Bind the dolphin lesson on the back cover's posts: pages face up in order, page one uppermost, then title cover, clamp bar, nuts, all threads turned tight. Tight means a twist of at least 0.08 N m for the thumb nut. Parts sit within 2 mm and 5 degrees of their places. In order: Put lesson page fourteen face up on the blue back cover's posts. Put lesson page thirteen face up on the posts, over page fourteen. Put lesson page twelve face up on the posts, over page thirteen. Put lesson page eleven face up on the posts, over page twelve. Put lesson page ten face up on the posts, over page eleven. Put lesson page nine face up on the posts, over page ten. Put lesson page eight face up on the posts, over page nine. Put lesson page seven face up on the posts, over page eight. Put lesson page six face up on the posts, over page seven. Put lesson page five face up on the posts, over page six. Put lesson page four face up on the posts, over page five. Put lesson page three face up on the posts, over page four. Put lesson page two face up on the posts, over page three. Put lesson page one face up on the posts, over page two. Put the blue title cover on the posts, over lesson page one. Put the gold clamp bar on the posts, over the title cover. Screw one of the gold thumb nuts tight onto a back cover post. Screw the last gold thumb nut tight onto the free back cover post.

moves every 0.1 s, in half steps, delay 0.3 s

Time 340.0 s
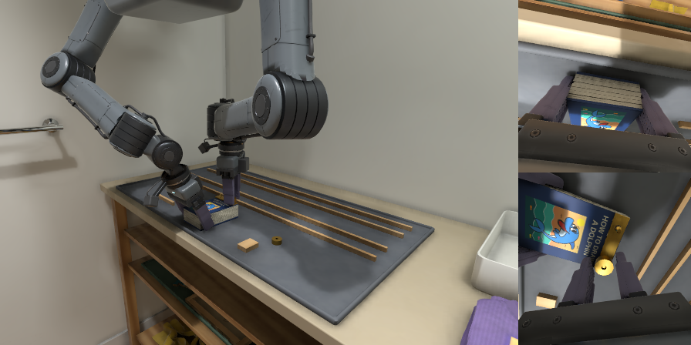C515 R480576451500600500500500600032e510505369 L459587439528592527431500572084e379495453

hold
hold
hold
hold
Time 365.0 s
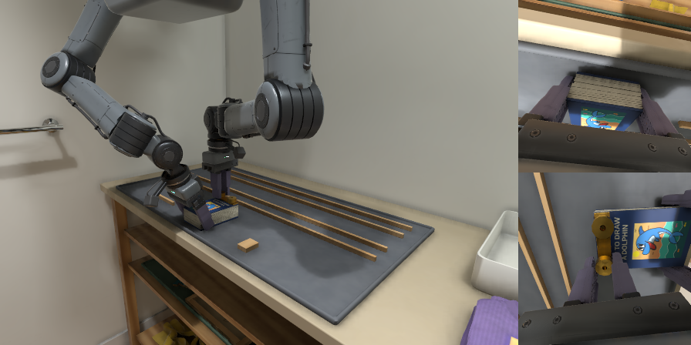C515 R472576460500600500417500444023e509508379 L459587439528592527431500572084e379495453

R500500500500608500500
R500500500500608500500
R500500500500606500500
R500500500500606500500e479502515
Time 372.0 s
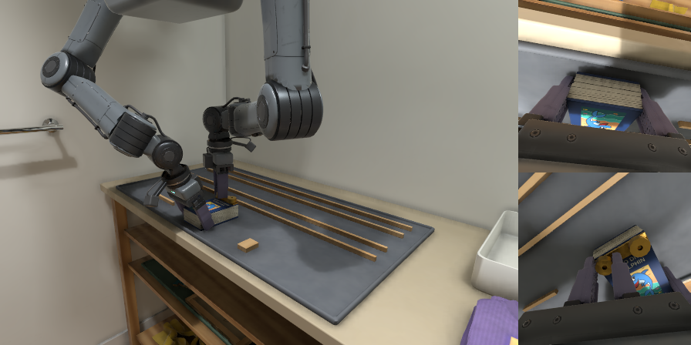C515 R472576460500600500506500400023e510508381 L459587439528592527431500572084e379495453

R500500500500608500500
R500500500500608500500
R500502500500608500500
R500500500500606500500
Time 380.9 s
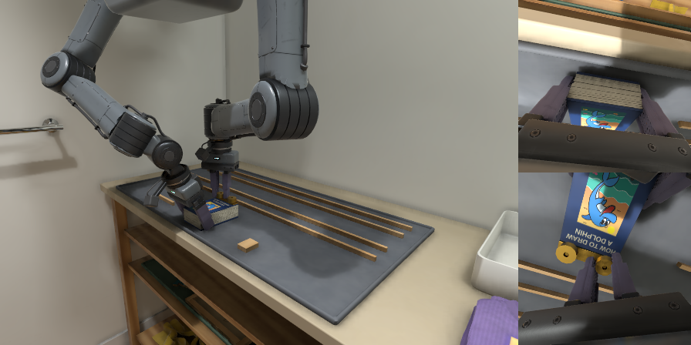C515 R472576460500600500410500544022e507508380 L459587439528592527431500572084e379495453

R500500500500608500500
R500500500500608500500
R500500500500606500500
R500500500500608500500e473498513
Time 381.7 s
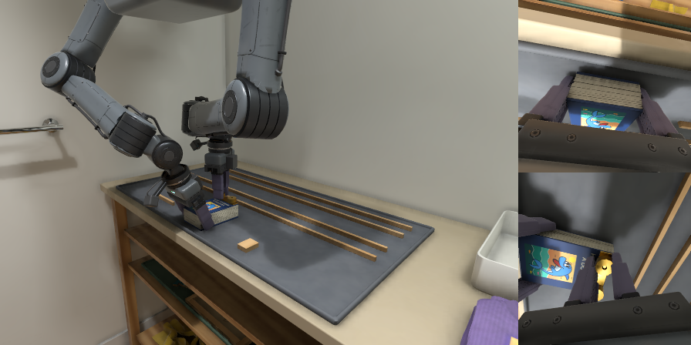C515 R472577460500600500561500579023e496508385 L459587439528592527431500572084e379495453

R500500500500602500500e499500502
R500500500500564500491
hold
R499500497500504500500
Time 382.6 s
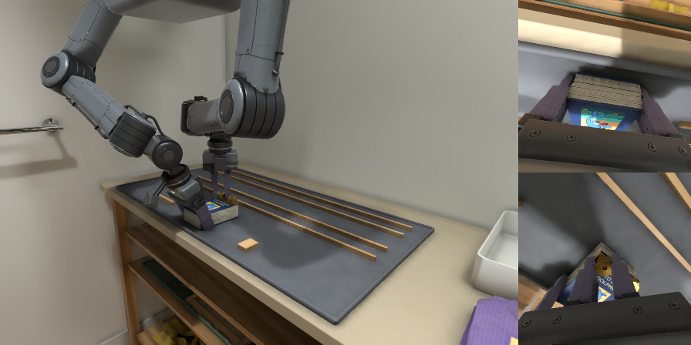C515 R472577460500600500599500511022e495508385 L459587439528592526431500573084e379495454

R498500499500566500500
R499500497500548500500
hold
R500500500
hold
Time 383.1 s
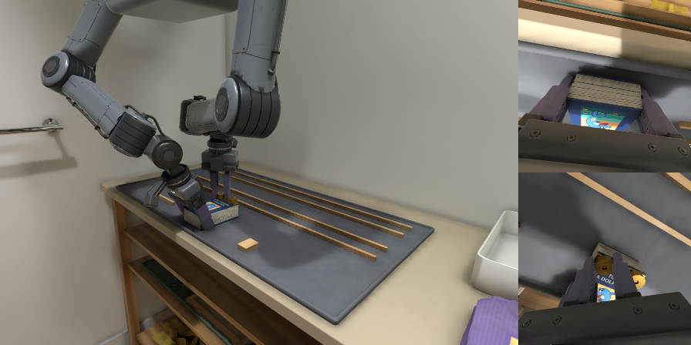C515 R472577460500600500598500481024e492508385 L459587439528592527431500572084e379495453

hold
hold
R500500500500502500519 L500500500500500500510
hold
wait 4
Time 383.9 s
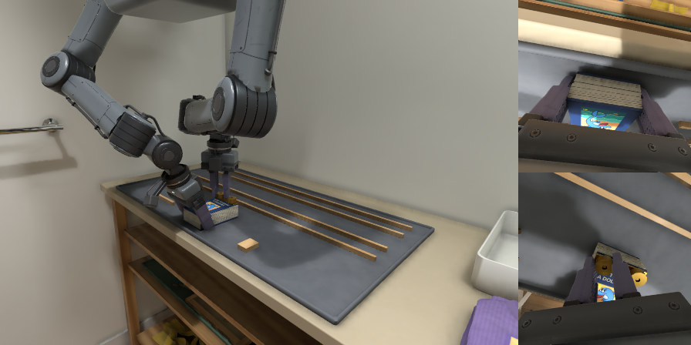C515 R472577460500600500598500479029e491507385 L459587439528592527431500572087e379495453

R499492502e525504508 L498496499
R499480502e557508520 L495484496
R505460504e596506540 L491468490
R504440501e628498557 L486452486
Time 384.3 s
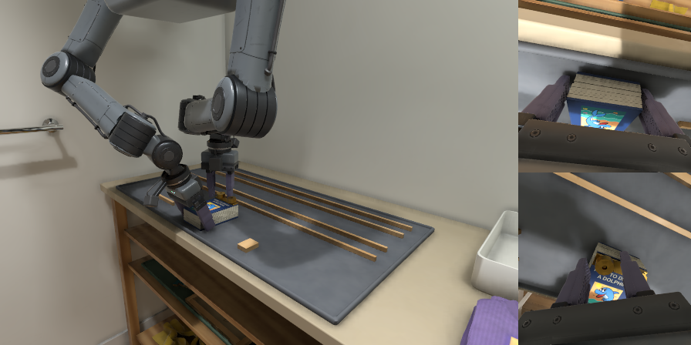C515 R471576460500600500598500479043e494508386 L459587439528592527431500572094e378495453

R519436490499500502540e626488541 L479442488
R544446474497500501540e601484494 L472438494e463468479
R561456466497500501540e577482462 L462442504e452458479
R568462464499500502540e565480455 L454452523502498501500
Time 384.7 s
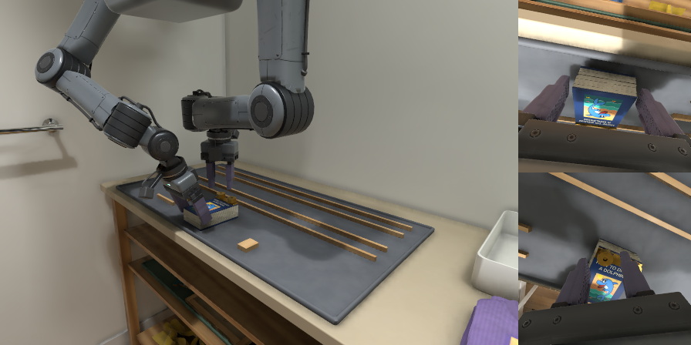C515 R472566460501600501598500479043e518507396 L457578437528592526431501572094e374492452

R568466469500500500530e557478458 L450462540
R567470471e549476457 L450466545
R560476472e539480461 L449468542
R542484480e521486468 L451472543
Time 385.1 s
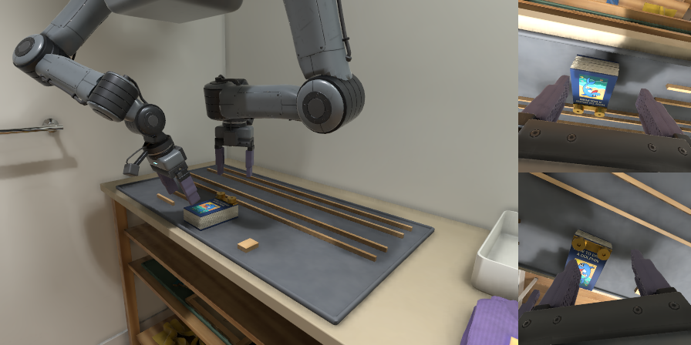C515 R486556453500600500598500479083e534503387 L448566440528592527431500572094e363484453

R523492490 L457476539
R509498495 L469484529
L483492517
hold
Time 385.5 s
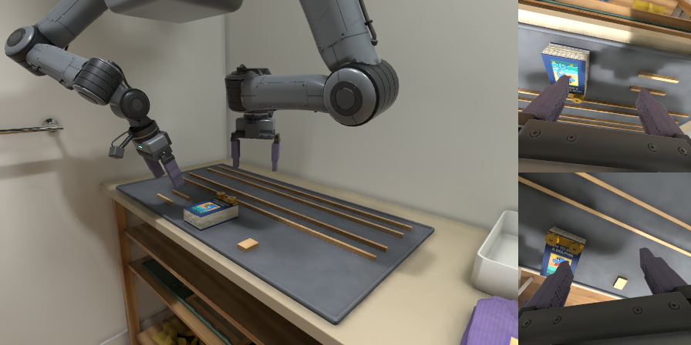C515 R498551448500600500598500479094e540499380 L436559449528592527431500572094e353478463

hold
hold
L500500500
hold
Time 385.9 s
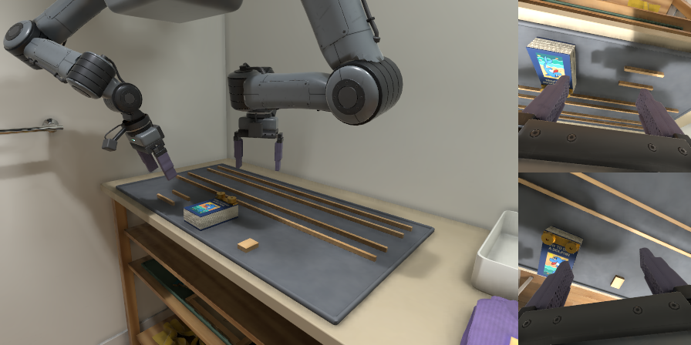C515 R498551448500600500598500479094e540499379 L433558452528592527430500572094e351476466

hold
hold
hold
hold
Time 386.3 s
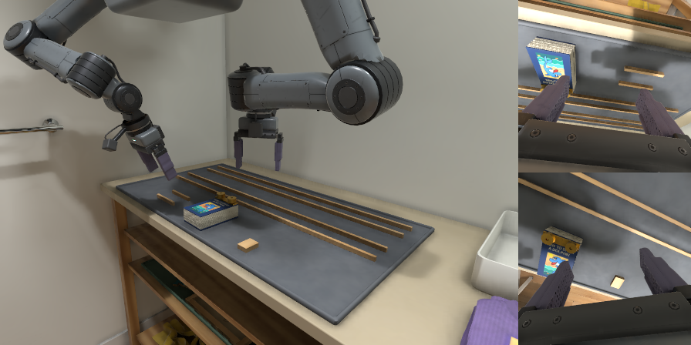C515 R498551448500600500598500479094e540499379 L433558452528592527430500572094e351476466

hold
hold
hold
hold
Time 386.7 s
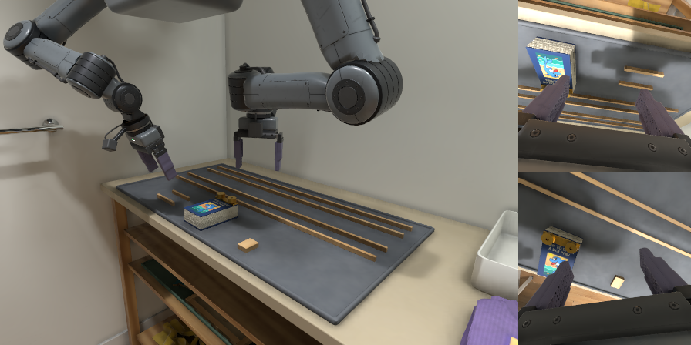C515 R498551448500600500598500479094e540499379 L433558452528592527430500572094e351476466

hold
hold
hold
hold
hold
hold
L497500501
hold
L500500500
done
